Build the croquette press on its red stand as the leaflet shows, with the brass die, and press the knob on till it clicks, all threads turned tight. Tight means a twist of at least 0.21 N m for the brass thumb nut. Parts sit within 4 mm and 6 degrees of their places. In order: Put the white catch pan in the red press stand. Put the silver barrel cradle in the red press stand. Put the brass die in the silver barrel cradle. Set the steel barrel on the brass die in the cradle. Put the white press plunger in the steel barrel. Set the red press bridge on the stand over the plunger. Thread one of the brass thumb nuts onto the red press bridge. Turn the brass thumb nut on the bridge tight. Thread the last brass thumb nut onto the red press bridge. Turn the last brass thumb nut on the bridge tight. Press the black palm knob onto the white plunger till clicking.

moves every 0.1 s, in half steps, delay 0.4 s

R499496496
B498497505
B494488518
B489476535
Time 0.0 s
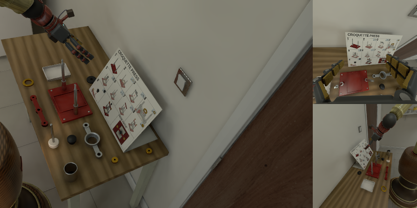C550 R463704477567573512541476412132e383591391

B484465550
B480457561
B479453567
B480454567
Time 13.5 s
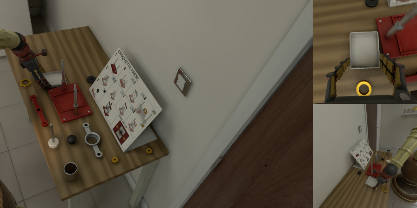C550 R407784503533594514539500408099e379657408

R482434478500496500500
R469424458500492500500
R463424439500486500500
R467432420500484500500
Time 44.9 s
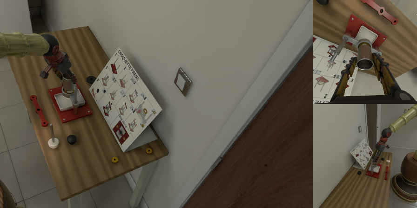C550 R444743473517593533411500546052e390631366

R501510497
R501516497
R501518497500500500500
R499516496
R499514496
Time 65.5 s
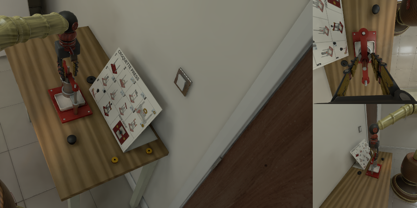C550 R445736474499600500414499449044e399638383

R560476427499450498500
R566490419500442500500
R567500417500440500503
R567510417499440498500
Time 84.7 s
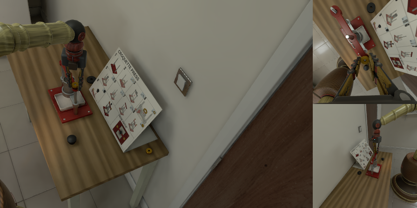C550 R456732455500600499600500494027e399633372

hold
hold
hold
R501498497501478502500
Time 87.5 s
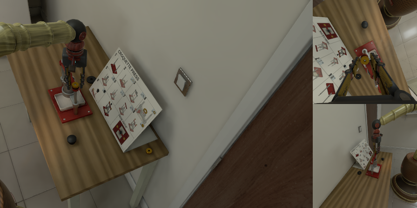C550 R456732456499600499402499480037e400634372

R499496496502396499500
R499494496502394499500
R499496496500394500484
R499498498500394500500
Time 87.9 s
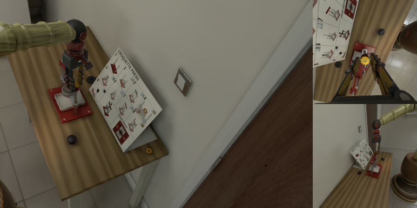C550 R456732456499600499445498417037e400634372

R501498497500398500500
R501496497501416502500
R499496496501442502500
R500496494502488499500
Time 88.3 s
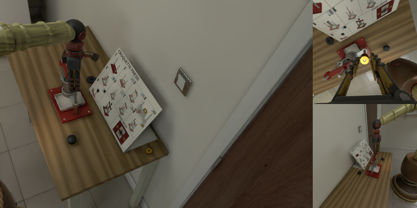C550 R456732455500600499519499402037e400634372

R500496494502534499500
R501496496500572500500
R501496496498596501490
R499496496498606501500
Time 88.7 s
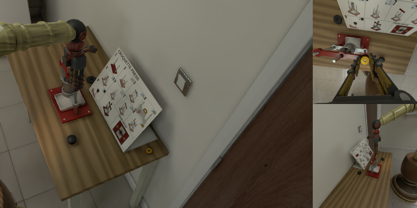C550 R456732456499600499566500425028e400634372

R499496496498606501500
R499496496498606501500
R499496496498606501500
R499496496498606501500
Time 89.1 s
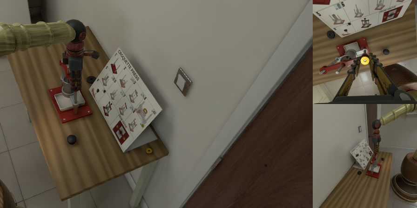C550 R456732456499600499517499401027e400634372

R499496496498606501500
R499496496498606501500
R499496498498606501500
R499496498498606501500
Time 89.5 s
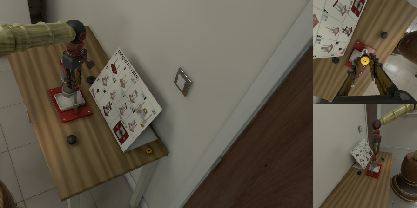C550 R456732456499600500443499418027e400634372

R499496498498606501500
R499496498500606500500
R499496498500606500500
R499496498500606500500
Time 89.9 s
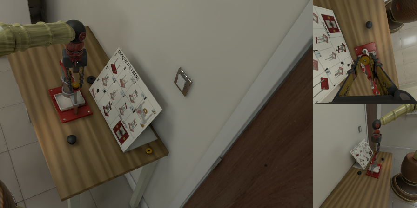C550 R456732455500600499402500482027e400634372

R501496497500606500500
R501496497500606500500
R501496497500606500500
R501496497499606498500
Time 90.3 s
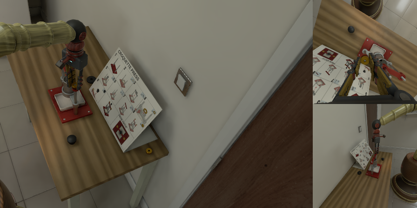C550 R456732455499600499417500556027e400634372

R501496497499606498500
R501496497499606498500
R501496497499606498500
R501496497497606499500
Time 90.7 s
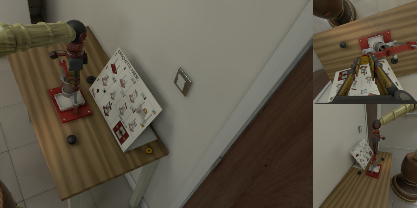C550 R456732455498600499481500598027e400634372

R503496497497606499500
R503496497498606501500
R503496497500600500500
R503496495500564500500
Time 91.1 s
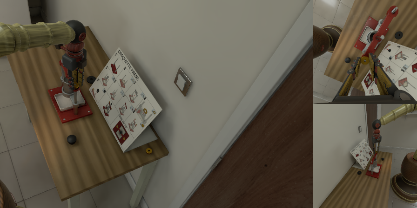C550 R456732456499600500555500583027e400634372

hold
hold
hold
R503496495498542501500
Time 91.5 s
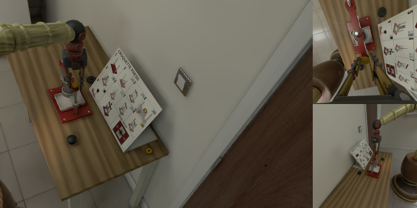C550 R456732456499600500595501532027e400634372

R503496495498582501510
R501496496500582500500
R501496496500562500500
R501496496498534501500
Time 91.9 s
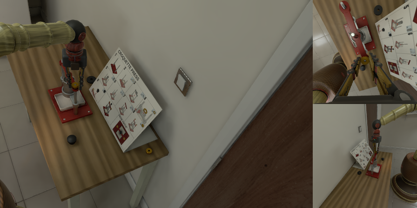C550 R456732456499600500598501518027e400634372

hold
hold
hold
hold
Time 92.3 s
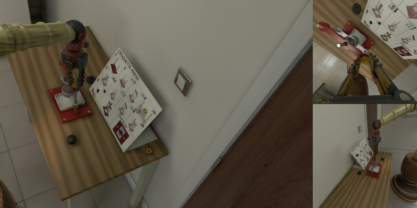C550 R456732456500600500594500466028e400634372

hold
R501496496502478499500
R501496496502450499500
R499496496500420500500
R499498498500400500500
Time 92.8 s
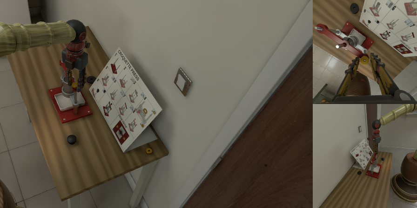C550 R456732456499600499593500464037e400634372

R499498498500390500500
R499496496503386501500
R499496496503386501500
R501496496500386500500
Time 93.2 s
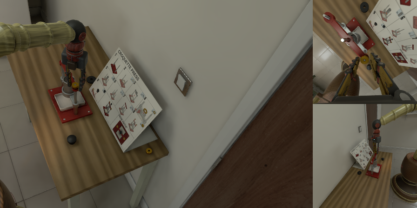C550 R456732455500600499600500497037e400634372

R501498497500386500500
R499496498500388500500
R499496498502388499500
R499496496502386499500
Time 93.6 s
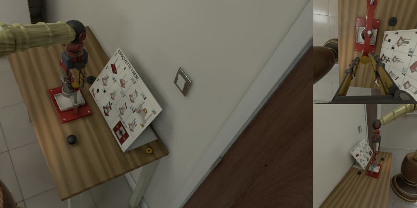C550 R456732456499600500570501571037e400634372

R501496496501386502500
R501496496500388500500
R501498497500388500500
R499498498500386500500
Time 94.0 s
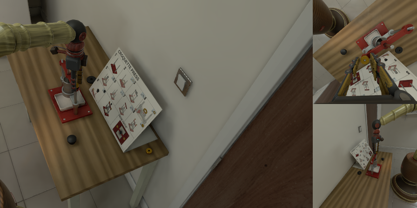C550 R456732456499600500495500600037e400634372

R499496498500386500500
R499496496503386501500
R499496496503386501500
R499496496500388500500
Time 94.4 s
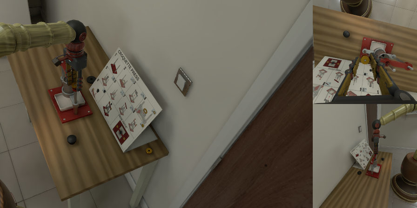C550 R456732455499600499423500563037e400634372

R499496498500388500500
R499496498502386499500
R501496497502386499500
R501496496500386500500
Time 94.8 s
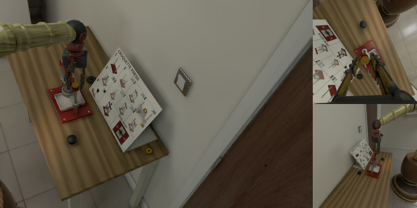C550 R456732455499600499401499485037e400634372

R499498498500388500500
R499498498503388501484
R499496496503386501500
R499496496500390500500
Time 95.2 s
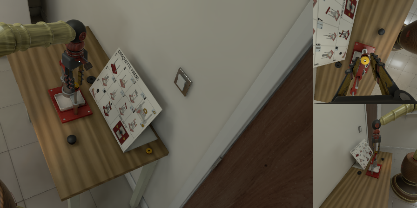C550 R456732456500600499445499417037e400634372

R499496496500410500500
R499496498500438500500
R501496496500488500500
R501496496500536500500
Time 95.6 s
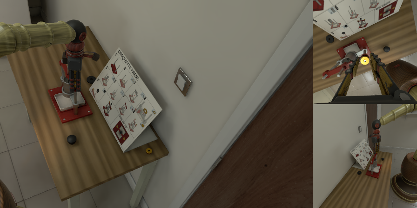C550 R456732456499600499525499403037e400634372

R501496496500576500500
R501496496500602500490
R501496496500612500500
R501496496499614498500
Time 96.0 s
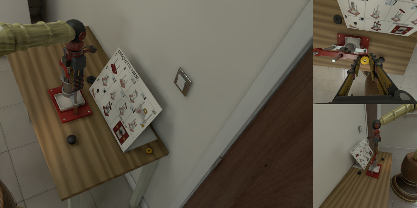C550 R456732456500600499563499422028e400634372

R501496496499614498500
R501496496498614501500
R501496496498614501500
R501496496498616501500
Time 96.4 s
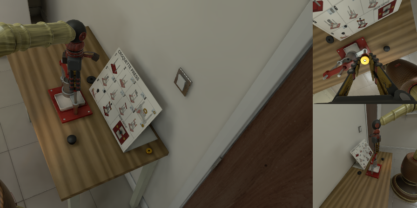C550 R456732456499600499502499400027e400634372

R501496496498616501500
R501496496498614501500
R501496496498614501500
R501498497498614501500
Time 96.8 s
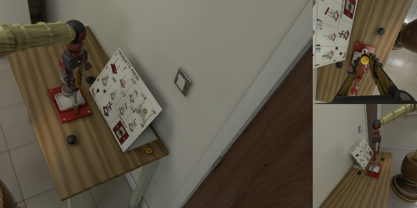C550 R456732456499600499427499431027e400634372

R501498497498614501500
R501498497498614501500
R501498497500614500500
R501498497500614500500
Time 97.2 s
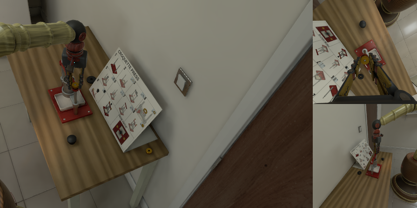C550 R456732456499600500400499508027e400634372

R501498497500614500500
R501498497500614500500
R501498497498614501500
R501498497498612501500
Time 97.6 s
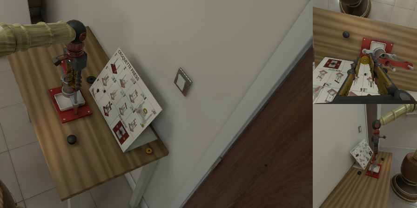C550 R456732456499600499439500579027e400634372

R501498497497612499500
R501498497497614499500
R501498497497614499500
R501498497500614500500
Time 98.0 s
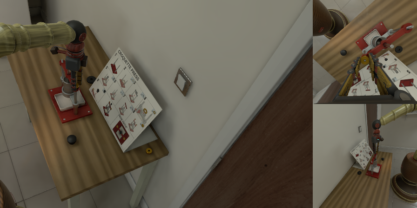C550 R456732456499600500518500598027e400634372

R501498497500614500500
R501498497500610500510
R501496497498590501500
R501496497498566501500
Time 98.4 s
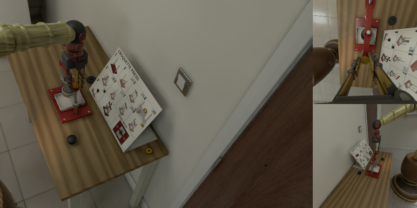C550 R456732456499600500585501553027e400634372

R501496496500536500500
hold
R499496496
hold
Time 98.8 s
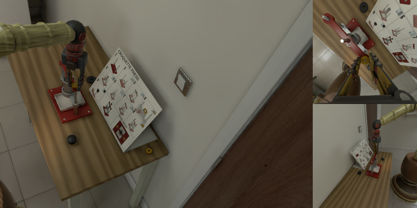C550 R456732456499600499598501479027e400634372

hold
hold
hold
R499496496500476500500
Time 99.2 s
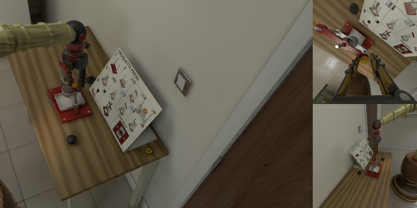C550 R456732455499600500593501464037e400634372

R499498498500450500500
R499498498500422500500
R501496497502400499500
R501496496502388499500
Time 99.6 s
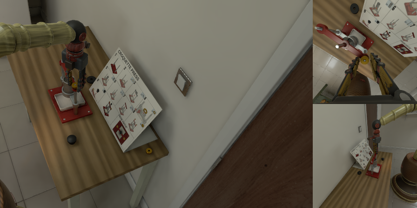C550 R456732456499600499594500466037e400634372

R499496496500386500500
R499496496500386500500
R499496498501388502500
R499496496501388502500
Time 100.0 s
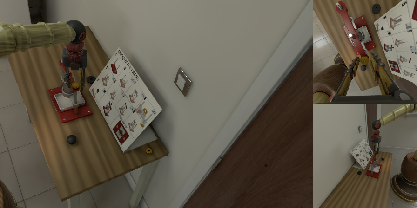C550 R456732456500600500596500527037e400634372

R501498497502386499500
R501496497502386499500
R499496496500388500500
R499496496500388500500
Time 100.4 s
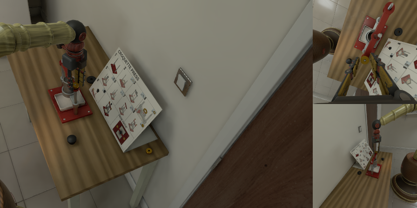C550 R456732456499600499545501589037e400634372

R499498498501386502500
R499496498501386502500
R501496497500386500500
R501496496502386499500
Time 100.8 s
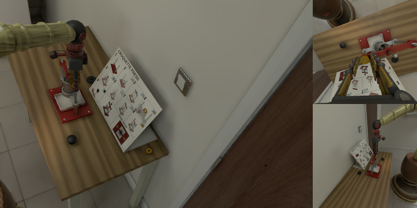C550 R456732456499600499464500593037e400634372

R499498496502388499500
R499496496502388499500
R499496498500386500500
R499496498500386500500
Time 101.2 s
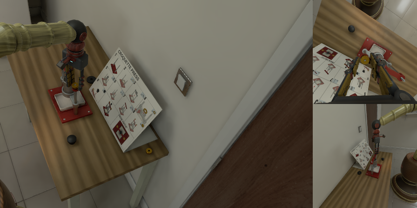C550 R456732456499600499407500536037e400634372

R499498498501386502500
R499496496501388502500
R501496496502388499500
R499496496502386499500
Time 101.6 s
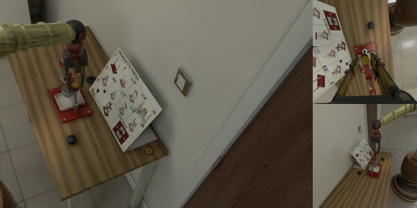C550 R456732456499600499411499455037e400634372

R499496496502386499484
R499496498500388500500
R501498497500392500500
R499498498501410502500
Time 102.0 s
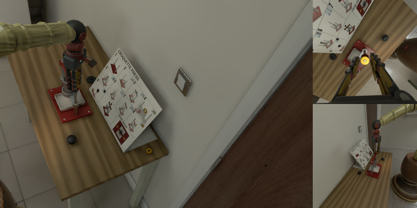C550 R456732455499600499473499404037e400634372

R499496496501438502500
R499496496502486499500
R501496496502534499500
R501496496500574500500
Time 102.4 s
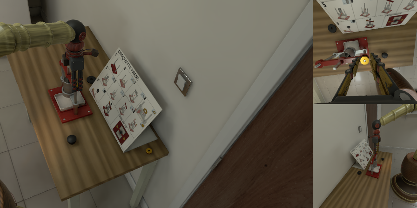C550 R456732456500600499550499414035e400634372

R501496496498600501500
R501496496498610501490
R501496496498610501500
R501496496497610499500
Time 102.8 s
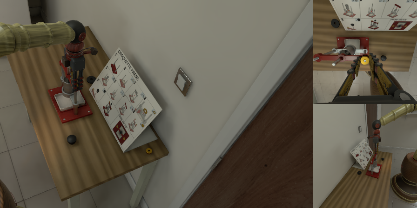C550 R456732456500600499550500413028e400634372

R499496496497612499500
R499496496498612501500
R499496496498610501500
R501496496498610501500
